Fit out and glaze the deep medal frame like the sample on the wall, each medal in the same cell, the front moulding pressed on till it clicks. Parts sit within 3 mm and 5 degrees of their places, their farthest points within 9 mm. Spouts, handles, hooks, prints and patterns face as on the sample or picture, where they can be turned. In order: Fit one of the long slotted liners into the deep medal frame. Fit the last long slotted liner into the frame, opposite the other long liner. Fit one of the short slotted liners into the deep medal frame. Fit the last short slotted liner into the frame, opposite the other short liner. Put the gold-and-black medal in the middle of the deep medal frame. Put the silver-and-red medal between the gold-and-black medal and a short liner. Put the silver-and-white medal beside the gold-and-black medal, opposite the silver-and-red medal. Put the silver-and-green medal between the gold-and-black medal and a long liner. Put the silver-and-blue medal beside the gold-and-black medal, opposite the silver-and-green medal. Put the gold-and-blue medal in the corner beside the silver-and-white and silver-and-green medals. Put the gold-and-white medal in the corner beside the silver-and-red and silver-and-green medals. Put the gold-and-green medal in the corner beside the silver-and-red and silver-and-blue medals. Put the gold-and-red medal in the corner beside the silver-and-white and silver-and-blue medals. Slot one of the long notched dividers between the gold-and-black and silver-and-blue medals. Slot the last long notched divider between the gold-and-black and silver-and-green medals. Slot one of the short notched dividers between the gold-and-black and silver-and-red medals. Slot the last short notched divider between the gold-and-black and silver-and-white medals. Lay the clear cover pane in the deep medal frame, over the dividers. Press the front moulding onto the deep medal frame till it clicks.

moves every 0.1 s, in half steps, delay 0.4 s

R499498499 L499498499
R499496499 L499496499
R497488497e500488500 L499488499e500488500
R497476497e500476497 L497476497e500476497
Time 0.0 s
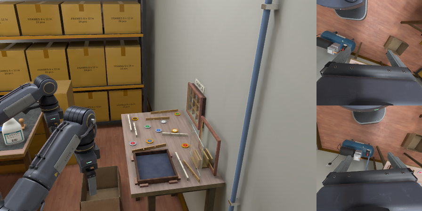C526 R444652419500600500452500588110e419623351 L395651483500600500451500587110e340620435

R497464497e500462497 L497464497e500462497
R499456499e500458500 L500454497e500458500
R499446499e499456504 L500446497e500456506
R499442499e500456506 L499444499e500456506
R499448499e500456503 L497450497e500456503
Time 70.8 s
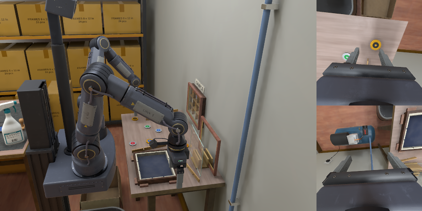C526 R518674452500600500483500598110e450577457 L464707649500600500482500598060e417588631

hold
L499498499
hold
hold
hold
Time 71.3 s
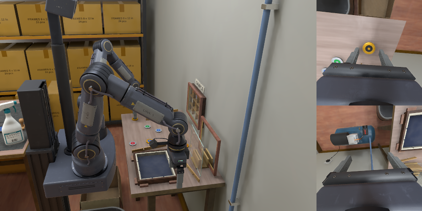C526 R518674452500600500483500598110e450577457 L463715655500600500482500598060e420593637

hold
L499498496
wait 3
L499512499500498500500
L500524497
L500530497
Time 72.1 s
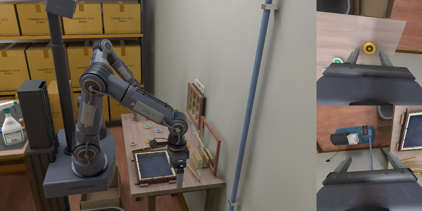C526 R518674452500600500483500598110e450577457 L463715655500600500482500598060e420593636

L501526499
L499516499
hold
hold
L499498499500500500460
L499498499500500500460
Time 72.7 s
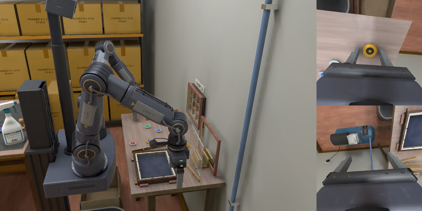C526 R518674452500600500483500598110e450577457 L463720654500600500481500598060e423596639

L499498499500500500460
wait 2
L499500501500500500460
L499500501500500500490
L497500500500500500490
L499500499500500500490
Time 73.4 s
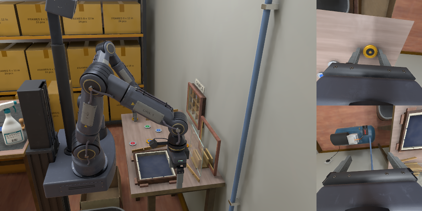C526 R518674452500600500483500598110e450577457 L463721654500600500481500598045e424596639

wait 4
L499484499
L499466499
L499442499
L500432489
L512446446
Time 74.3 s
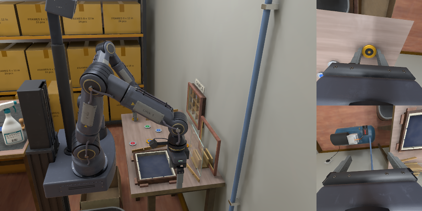C526 R518674452500600500483500598110e450577457 L463721654500600500481500598042e424596639

L524472401e502476467
L530490373e517484475
L530496367
L533498365
L532500366
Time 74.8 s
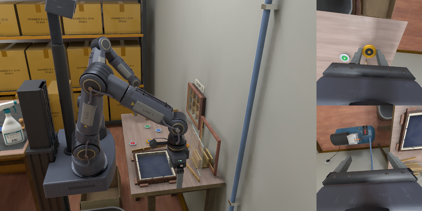C526 R518674452500600500483500598110e450577457 L465708647500600500481500598042e419589632

L533500365
L530500365499500499500
L530498365
L532498366e577514464
L532498369e580518459
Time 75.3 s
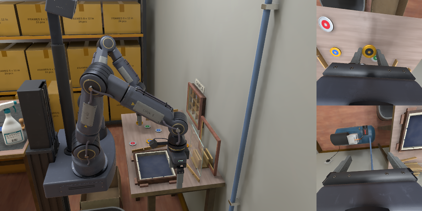C526 R518674452500600500483500598110e450577457 L474708614500600501481499598042e428586626

L532500366
L533498365
L533498365
L530498367
L530498367e563530419
